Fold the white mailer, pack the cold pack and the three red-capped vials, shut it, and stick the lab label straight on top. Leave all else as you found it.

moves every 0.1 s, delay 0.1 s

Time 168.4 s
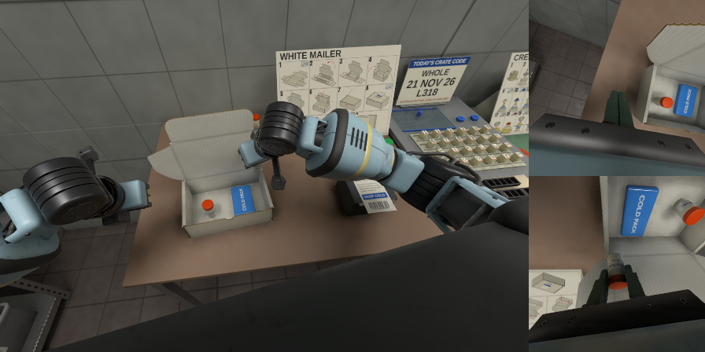C552 R493611344477587544412501452028e579585308 L432613313490590543597500524000e381581240 E485552

R447500488e450498505
R448500488e450498501
R449502488e452498497
R453507489e457499494
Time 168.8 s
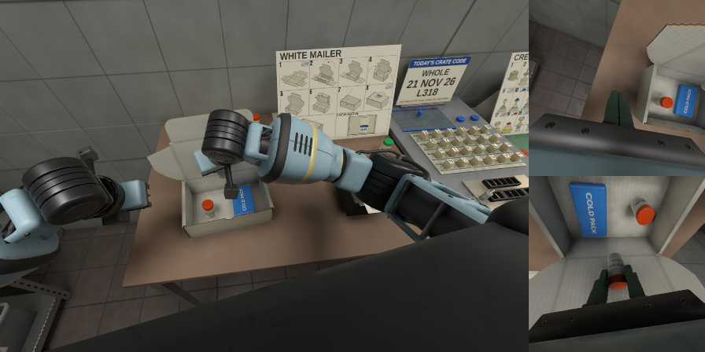C552 R470612339477587544412501452028e557584309 L432613313490590543597500524000e381581241 E485552

R465518492e470504491
R478531495e483510490
R490544498e495516489
R498549499
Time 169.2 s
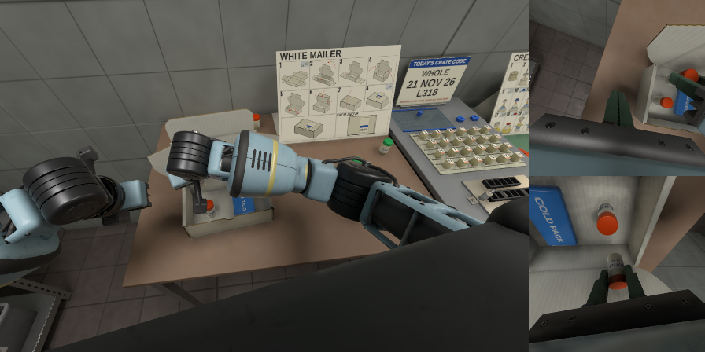C552 R459624337477587544412501452028e548588305 L432613313490590543597500524000e381581241 E485552

R501539500
R501524500
R501511500
hold
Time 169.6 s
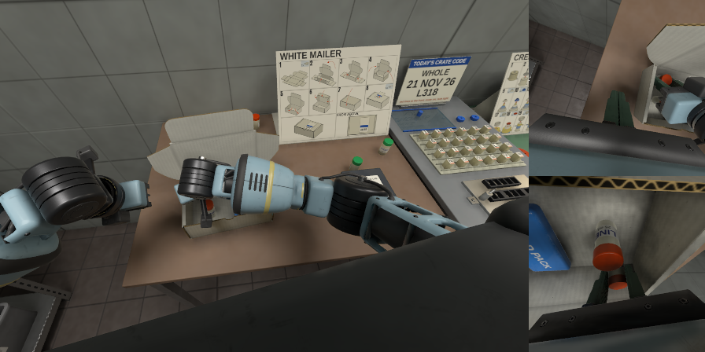C552 R459635337476586545412500452028e548592302 L431613314490590543597499524000e381581241 E485552

hold
hold
R500505499499500500515
hold
R500502500
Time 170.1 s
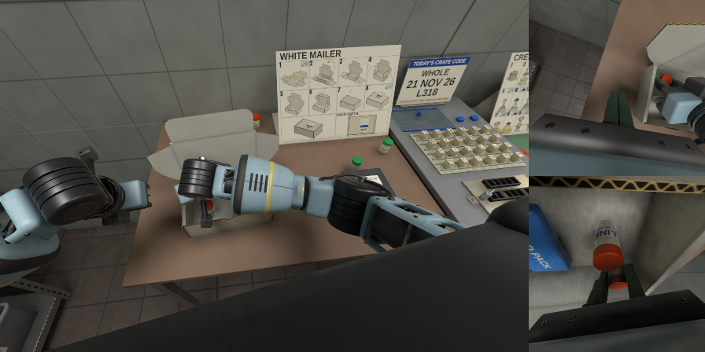C552 R459636336476586544412500452041e548593302 L431613313490590543597500524000e381581240 E485552

hold
R501496500 L500500500499499499500
R500479500 L498499499496496494500
R501461500 L496498499493492489508
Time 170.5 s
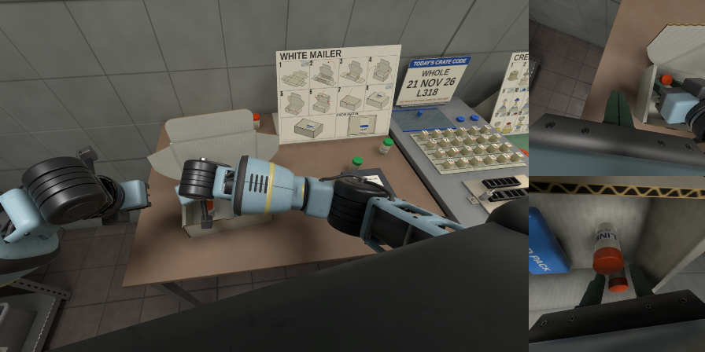C552 R459635336476587544412500452043e548592302 L431613313491591541597498525000e381581240 E485552

R507458501499502500500e503483512 L495498498492490488500
R517466501498505499500 L495499498492490487507
R530476503498508499500 L495498498492490487500
R540486503497510500505 L496498498492490487500
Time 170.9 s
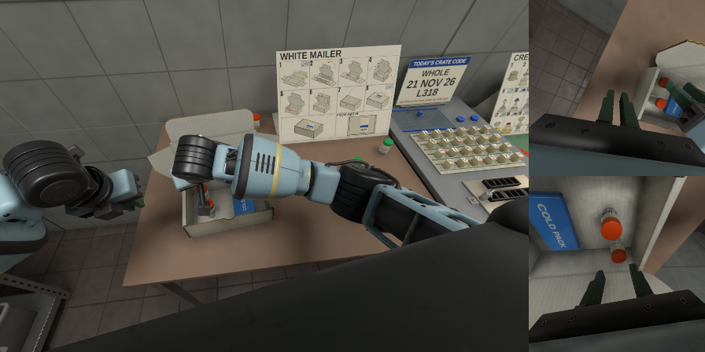C552 R464618337478587544410500456043e552587307 L429612313503595530590484540012e380580239 E485552

R548493504496512500500 L496498499492490487500
R550495504496513499500 L496497499492490487506
R550496504496513499500e534501501 L495497499492490487500
R550495504495513499504e535499501 L495497499492490487500
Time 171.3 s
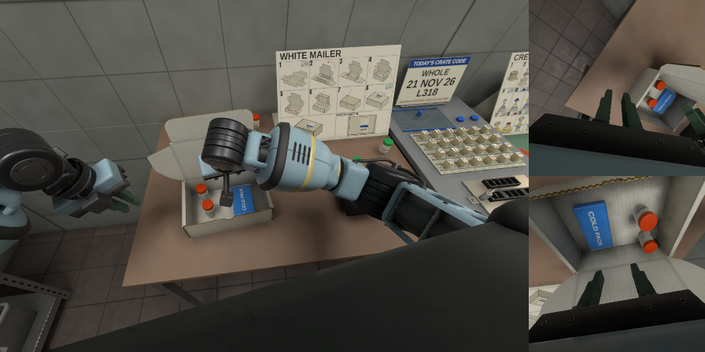C552 R485615338486590542404498473048e567588307 L427611312519596520578473556018e379581237 E485552

R550495504495513499500 L495497499492490487500
R551496503496513499500 L495497499492491487506
R551495503496513499500e540487501 L496496499492490487500
R550495503496513499504e545473505 L496496500492490487500
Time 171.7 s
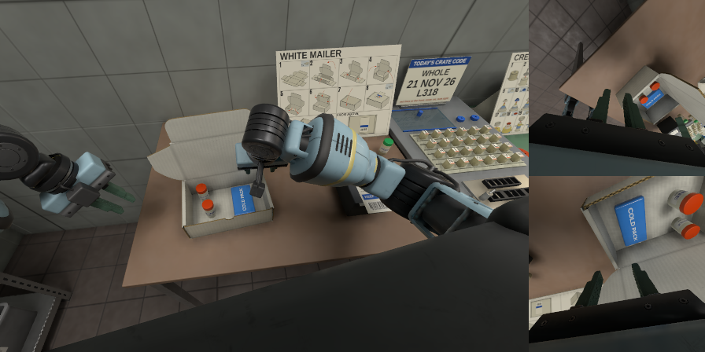C552 R507613340495592538400498492052e583587307 L425610312535593513563466570024e379581236 E485552

R549494504496513499500e545469504 L496497500492490487500
R550495504495513499500e541477497 L496497500492491488500
R550495503495513500500e537487490 L497498499495495493500
R547495503496512500500e534487489
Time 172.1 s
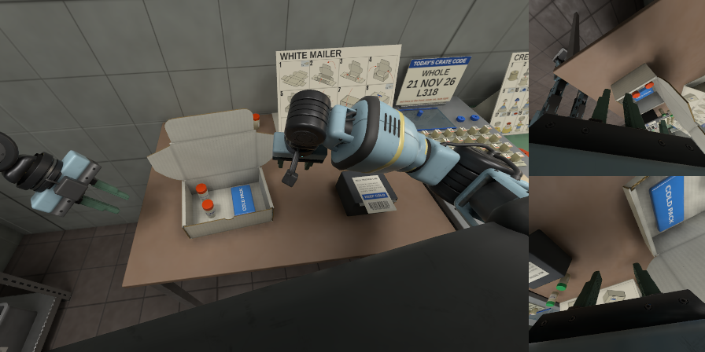C552 R526611341502594533400499510056e598578307 L424609311549587509547465581024e379582235 E485552

R530497502498507499500e521489494
R510498501 L500500500500500500500
hold
hold
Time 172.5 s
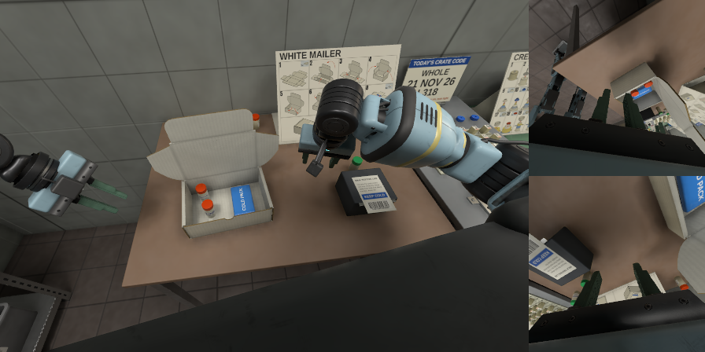C552 R539609342506595529402500521056e607574304 L423608311550586509545465582024e378582235 E485552

hold
B506495506
B517488516
R500502503499501500500 L501501503 B529480526
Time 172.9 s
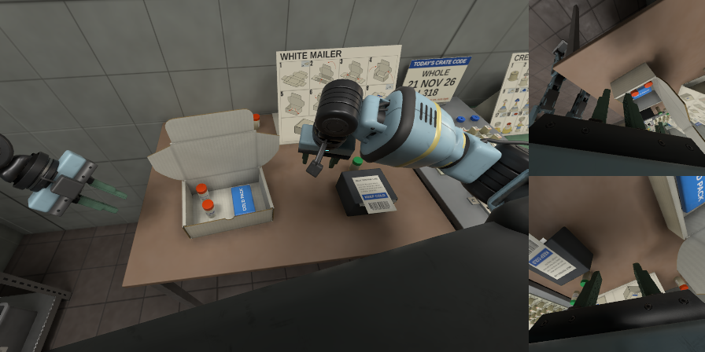C552 R539609342507595530402500521056e607574308 L423608312551586509545465582024e379582236 E485552

B537475534
R501502503 B541472538
B541472538
B537475534
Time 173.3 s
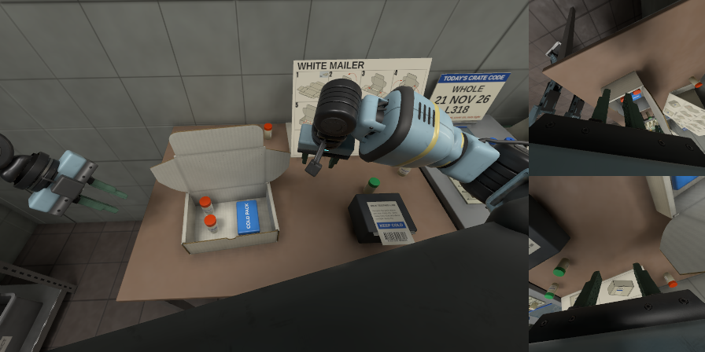C552 R539609342507596529402501521056e606574308 L423608311550586509545465582024e379582235 E485552

B530480527
B519487517
hold
hold
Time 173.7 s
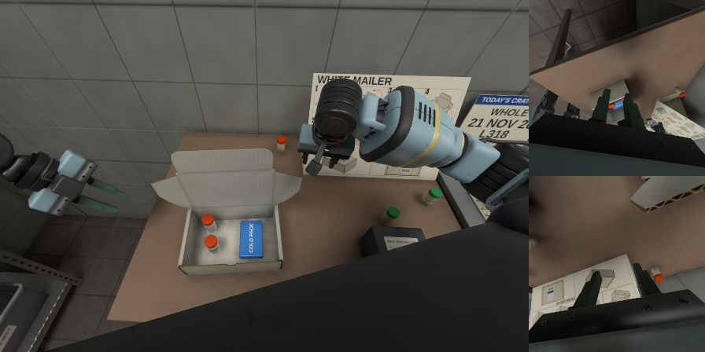C552 R539610342507596528402501521056e606574303 L423608311550586508545466582024e378582233 E485552

hold
hold
hold
hold
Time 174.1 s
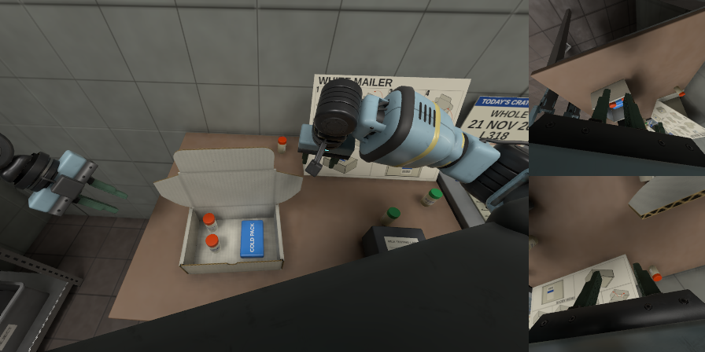C552 R539609342507596529402501521056e607574304 L423608311551586509545465582024e379582235 E485552

hold
R498500502
R489501518
R479502535499500500500
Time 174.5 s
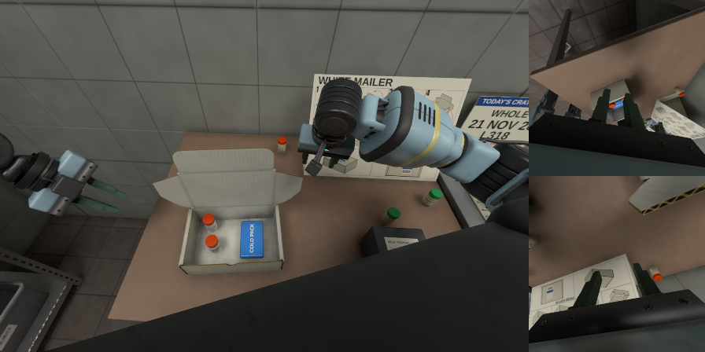C552 R538609343507596529402501521056e604574306 L423608311550586509545465582024e378582235 E485552

R473502542
R473503542499501501500
R475504542
R477507542
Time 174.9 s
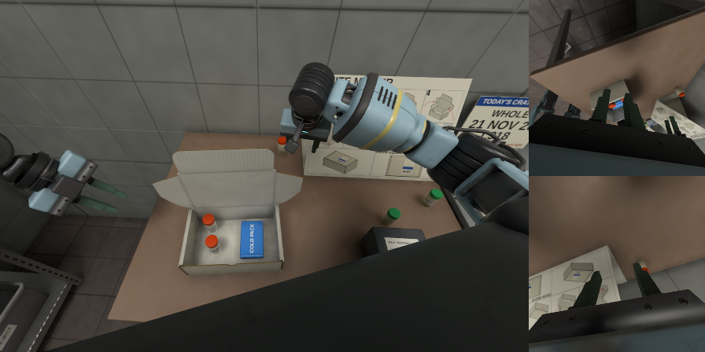C552 R527611361507596527403500523056e588573312 L423608311550586508545465582024e379582235 E485552

R481513541499500500500e465493510
R486520540e467493508
R491525539500501501500
R495527536500501501500
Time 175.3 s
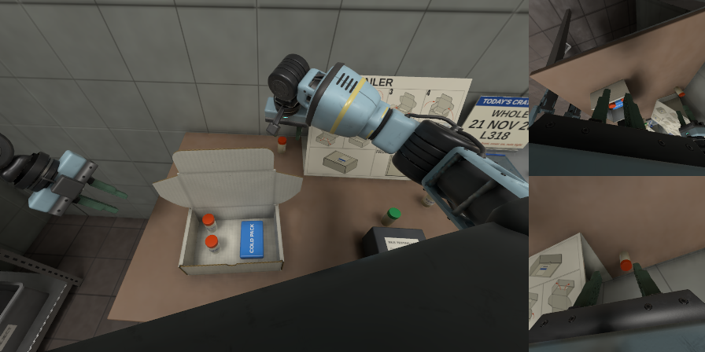C552 R520617379507597525403501523056e573571315 L424608311550586508545465582024e379582235 E485552

R497519523
R499507508
hold
hold
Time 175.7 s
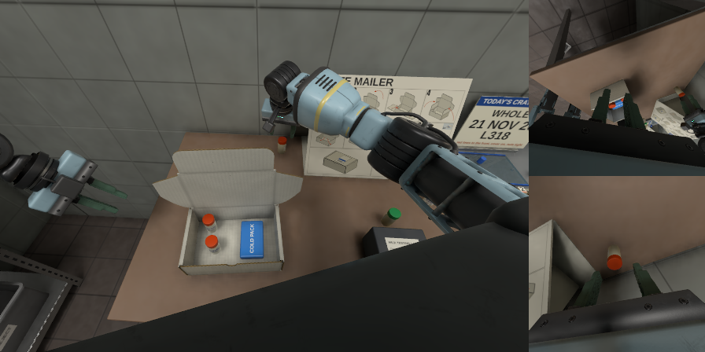C552 R519624387506597525403500524056e567570316 L424608311550586509545465582024e379582235 E485552

R500501500
hold
R501506501500501500500
R503516502500503500500
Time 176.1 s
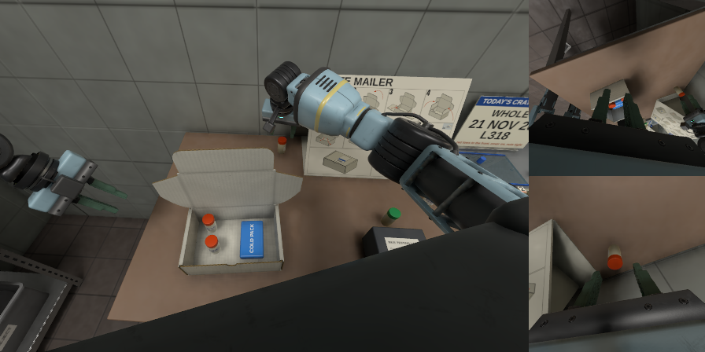C552 R519624387506597525403500524056e567571316 L423608311551586509545465582024e379582235 E485552

R503525502500503500500
R501529501
R500524501
R500512500
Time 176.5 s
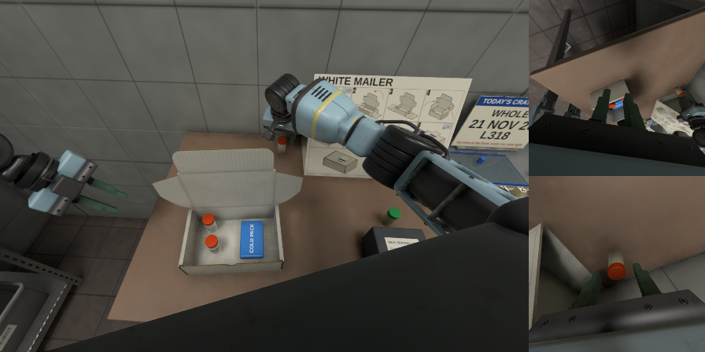C552 R520635387507597525404500527056e564575314 L423608311551586508545465582024e378582235 E485552

hold
R500500500
R500500500500500500464
hold
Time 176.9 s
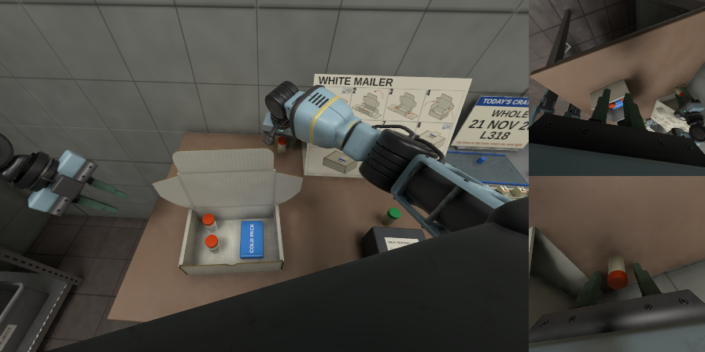C552 R520636388507597525404500527054e564575314 L423608311551586509545465582024e378582235 E485552

R500500500
hold
hold
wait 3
R500480499
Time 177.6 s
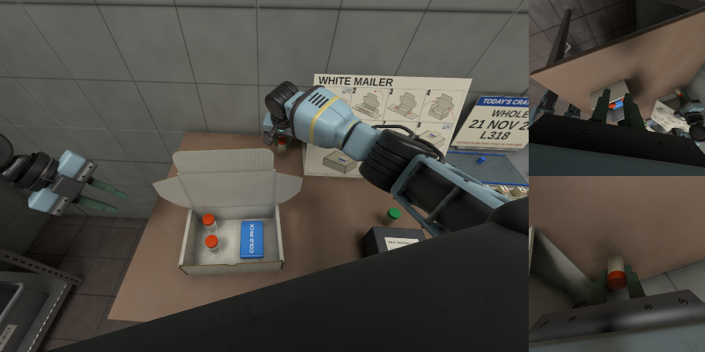C552 R520636388507597525404500527028e564575314 L423608311551586508545465582024e378582235 E485552

R500460497
R501455488500499500500e520486505
R502464476499498500500e526492502
R503470468500498500500e530498499
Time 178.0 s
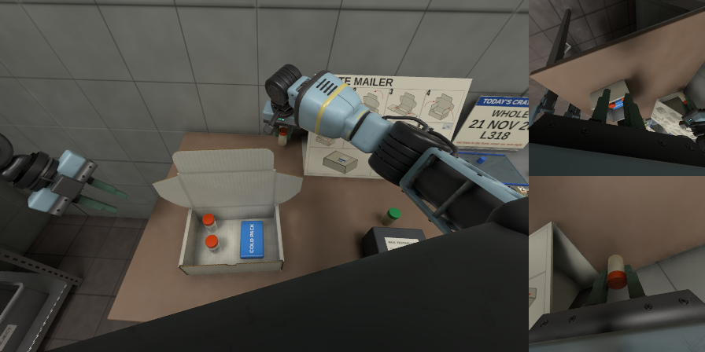C552 R520622384507596526403500526028e572571315 L423608311551586509545465582024e379582235 E485552

R506476462500497500500
R511482458499496500500
R516488458499497500500
R521493458499497500500
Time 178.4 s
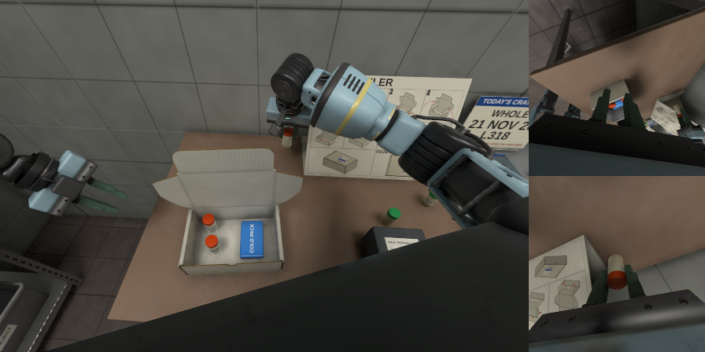C552 R523611367505596526402500521028e587573313 L423608311551586508545465582024e379582235 E485552

R524496458499496500500e538503487
R525497458500496500500e538500485
R526497458499496499500
R526497458499497499500
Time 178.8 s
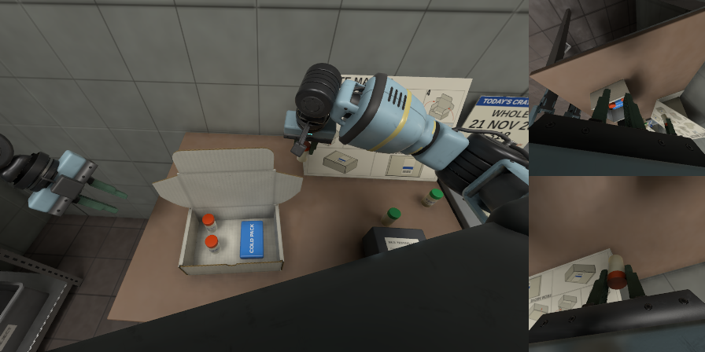C552 R532609351504596527401499516028e599574308 L423608311551586508545465582024e378582235 E485552

R524498461499497500500
R515499476
R505501491499499500500
R500501499
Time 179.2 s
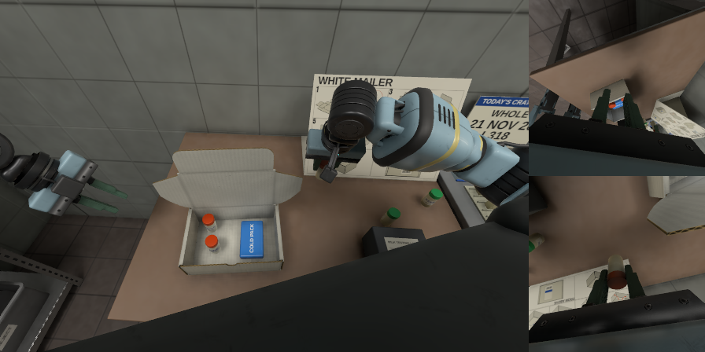C552 R541608336503597526401500512028e612573301 L423608311551586509545465582024e378582235 E485552

hold
B499501499
B494505494
B485512484
